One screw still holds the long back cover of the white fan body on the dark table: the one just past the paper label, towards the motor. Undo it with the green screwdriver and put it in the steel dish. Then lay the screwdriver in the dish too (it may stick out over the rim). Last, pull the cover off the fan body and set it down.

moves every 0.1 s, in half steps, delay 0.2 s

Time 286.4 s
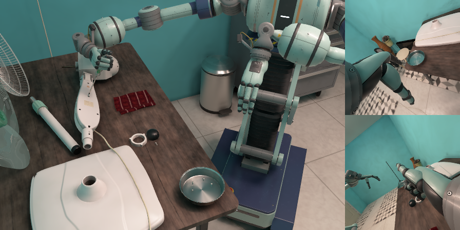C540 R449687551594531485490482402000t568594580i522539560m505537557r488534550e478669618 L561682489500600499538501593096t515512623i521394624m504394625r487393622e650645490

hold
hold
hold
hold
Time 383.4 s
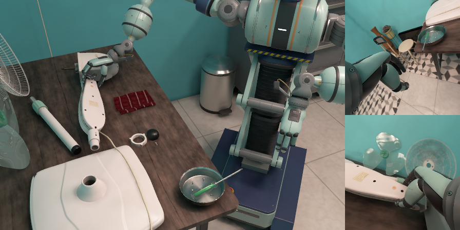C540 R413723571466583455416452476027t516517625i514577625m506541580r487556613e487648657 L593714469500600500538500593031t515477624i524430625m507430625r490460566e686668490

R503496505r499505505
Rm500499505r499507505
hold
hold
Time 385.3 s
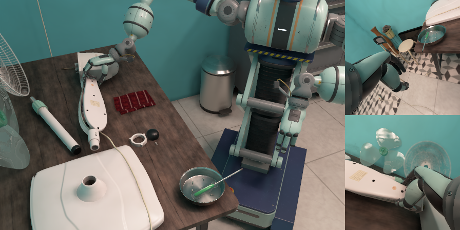C540 R414721571461586467415452476026t515517625i515577626m505538601r488557619e487645656 L593714469500600500538500593031t515477624i524430625m507430625r490460566e686668490

Rt503524495m500506508
hold
hold
hold
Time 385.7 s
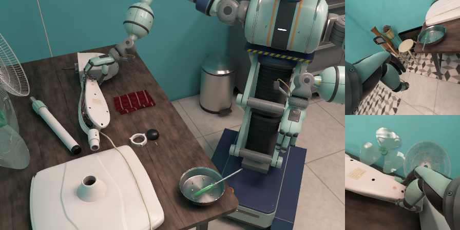C540 R414721571461586467415452476026t514517625i515577626m506539605r488556619e487645656 L593714469500600500538500593031t515477624i524430625m507430625r490460566e686668490

R501498502
hold
hold
R503498503m498506507r502488494
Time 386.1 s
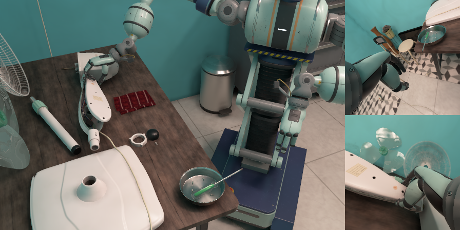C540 R414721571461586467415452476027t514517625i515577626m506541607r488556619e487645656 L593714469500600500538500593031t515477624i524430625m507430625r490460566e686668490

Rm496511509
Rm496512509r501490495
Rm496512509r500493496
Rm496512509r501492495
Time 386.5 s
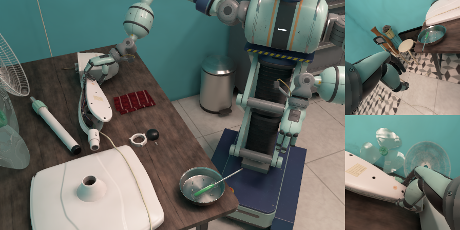C540 R414721571461586467415452476027t514518625i515578626m506542609r489548615e487645656 L593714469500600500538500593031t515477624i524430625m507430625r490460566e686668490

Rt504523495r502492494
Ri502478495m496512508r501499499
Rm498507507r499505503
Rm497509507r499506504
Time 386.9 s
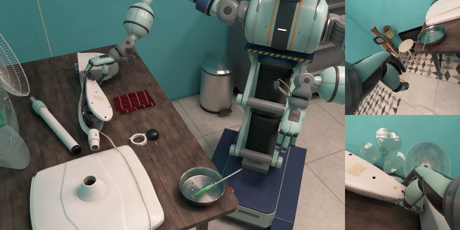C540 R414721571461586467415452476028t514518625i515578626m505543610r489540610e487645656 L593714469500600500538500593031t515477624i524430625m507430625r490460566e686668490

Rm496511508
Rm496512508
hold
Rt504521495m496512508r500501501
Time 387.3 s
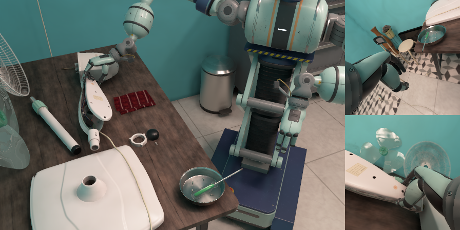C540 R414721571461586467415452476028t514519625i514579626m505544610r489543612e487645656 L593714469500600500538500593031t515477624i524430625m507430625r490460566e686668490

R507490504
R514480502
R525470500
R536466497
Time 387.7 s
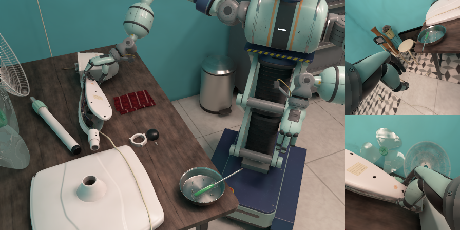C540 R415721571461586467415452476028t514520625i514580626m505545610r489544613e487644656 L593714469500600500538500593031t515477624i524430625m507430625r490460566e686668490

R550460492501500498500
R562460485502500494500
R573462480504500491500e501476488
R583464474508500486500
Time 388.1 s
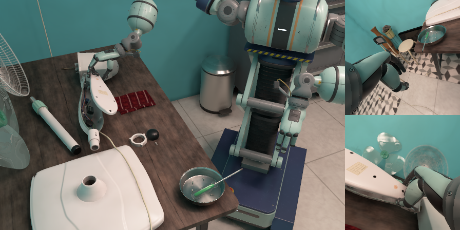C540 R422713569461586467415453476028t514520625i514580626m505545610r489544613e490639658 L593714469500600500538500593031t515477624i524430625m507430625r490460566e686668490

R591472468511500480500
R594480465512502476500
R595488463515502475500
R597496461515502473500
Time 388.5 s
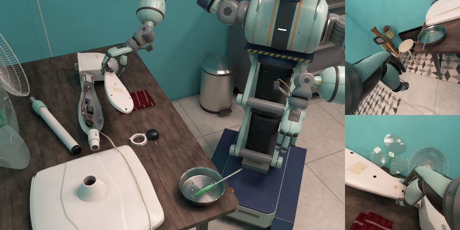C540 R440706563470591473411463474028t514520625i514580626m505545610r489544613e492631657 L593714469500600500538500593031t515477624i524430625m507430625r490460566e686668490

R597506461515502473500e451570450
R596512465515500475500
R579516475511500480500
R555518486505500487500
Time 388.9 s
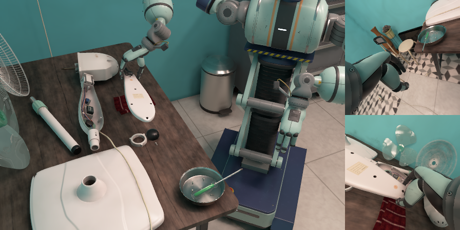C540 R461706555487598485405483473028t514520625i514580626m505545610r489544613e487635651 L593714469500600500538500593031t515477624i524430625m507430625r490460566e686668490

R546520491505502489500e468670456
R551528488504502491500e480698443
R566542478502498492500e498704423
R568552477e510664422
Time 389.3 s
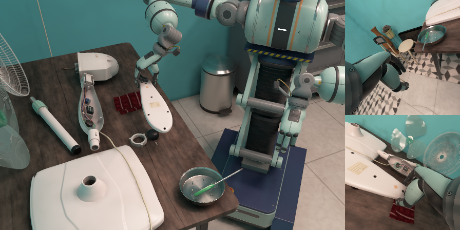C540 R476710550498600492404496473028t514520625i514580626m505545610r489544613e480656644 L593714469500600500538500593031t515477624i524430625m507430625r490460566e686668490

R561558481499500498500e517618434
R547560487e517582451
R535558495
R523554500
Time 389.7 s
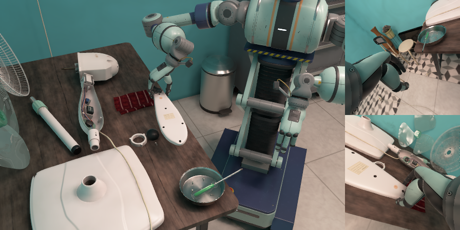C540 R489721545502600494404500473028t514520625i514580626m505545610r489544613e481687632 L593715469500600500538500593031t515477624i524430625m507430625r490460566e686668490

R514546504
R507538504
R505528503
R503520505
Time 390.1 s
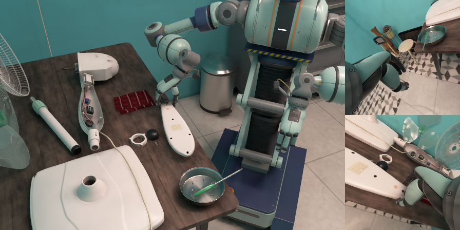C540 R495733543503600493404501473028t514520625i514580626m505545610r489544613e483695630 L593714469500600500538500593031t515477624i524430625m507430625r490460566e686668490

R501514504
R499512502
R499510502
R501506504
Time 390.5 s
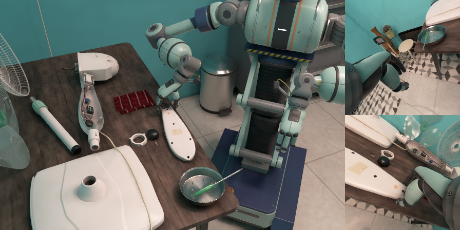C540 R496738544503600493404501473028t515520625i514580626m505545610r489544613e484697631 L593714469500600500538500593031t515477624i524430625m507430625r490460566e686668490

R501502504
hold
hold
hold
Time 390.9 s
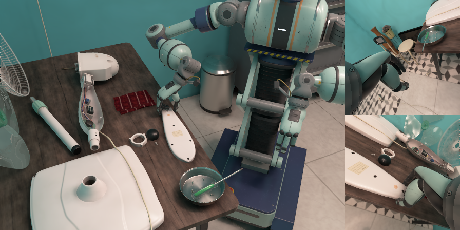C540 R496740544503600493404501473028t515520625i514580626m505545610r489544613e484697631 L593714469500600500538500593031t515477624i524430625m507430625r490460566e686668490

R499502502
R499506504
R501510504
R501508502m498504505r500499500
R501506502500500500500i502481497m498505506
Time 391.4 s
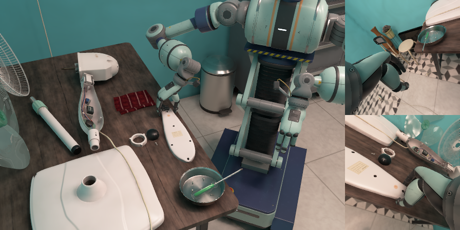C540 R495741544503600493404501473028t515520625i514580626m505545610r489544613e485698632 L593714469500600500538500593031t515477624i524430625m507430625r490460566e686668490

Ri502485498m498506506r500499499
Rm497508507
Rm497510508r500501500
Rt502520495m496512508
R499502504
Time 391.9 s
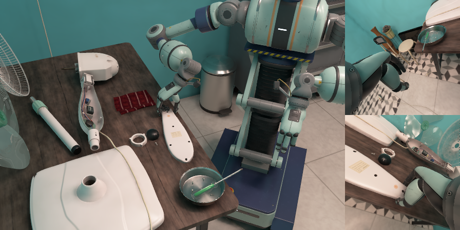C540 R496741543501600493404499473028t515520625i514580625m505545610r489543612e485698632 L593714469500600500538500593031t515477624i524430625m507430625r490460566e686668490

R499500504
R499498502
hold
hold
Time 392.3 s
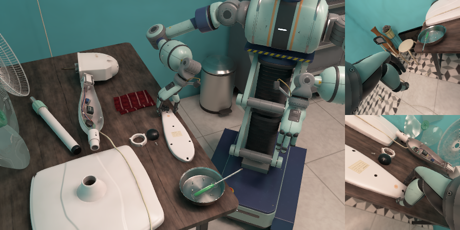C540 R496741544502600493404500473028t515522624i514582625m504547612r489544613e485698632 L593714469500600500538500593031t515477624i524430625m507430625r490460566e686668490

hold
Rt498485500i499510499m502490490r501490491
Rt496476500i498513499
Ri497516498r501492492
R499500504t497484499i502506499r501497494
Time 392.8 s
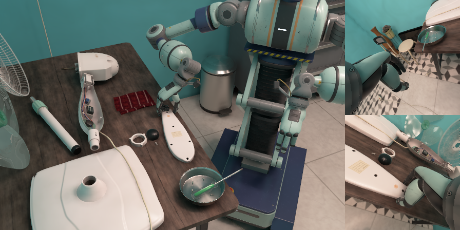C540 R496741543502600493404500473032t514518624i514586625m505544609r490539608e485698631 L593714469500600500538500593031t515477624i524430625m507430625r490460566e686668490

Rt500496500i506497501r501498495
Rt501502500i508494501r500498495
Rt501504500r500499495
Rt501504500i503498500r500499495
